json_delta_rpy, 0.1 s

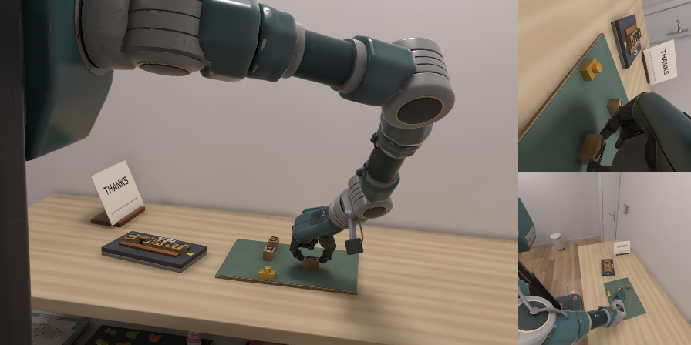R 555 -317 885, 55 -1 -84, 1 100 0, 17, tips 15 25 124, 15 69 126, 6 44 74, -10 40 66, -22 39 59. Base. Camera -622 -398 1363, 95 16 -25, 18 -98 5

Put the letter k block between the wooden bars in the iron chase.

{"arm": {"grip": 0.01, "thumb": {"thumb_x": 0.5, "thumb_y": 3.9, "thumb_z": -1.4}, "index": {"index_x": 1.0, "index_y": -4.0, "index_z": -1.0}, "middle": {"middle_x": 0.1, "middle_y": -0.3, "middle_z": -2.3}, "ring": {"ring_x": 0.0, "ring_y": 0.0, "ring_z": -1.5}, "little": {"little_x": 0.9, "little_y": 0.0, "little_z": -1.7}}}
